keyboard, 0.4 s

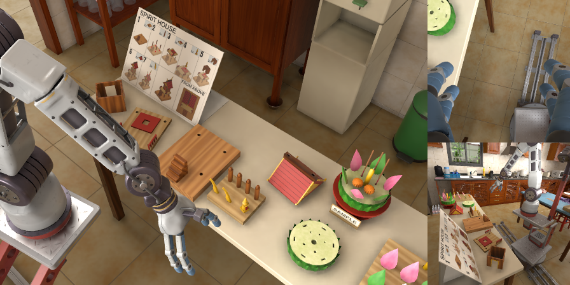R -32 948 465, 45 87 -22, -44 0 -90, 119, tips 18 -68 147, 18 68 147, -18 68 147, -18 -67 147. Base. Camera 1997, 0 77 64, 100 -1 0

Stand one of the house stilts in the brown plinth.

> d39 f16 w56 i4 q5 l3 x27 thumb 0 8 0 index 0 -14 0 middle 0 -14 0 ring 0 14 0
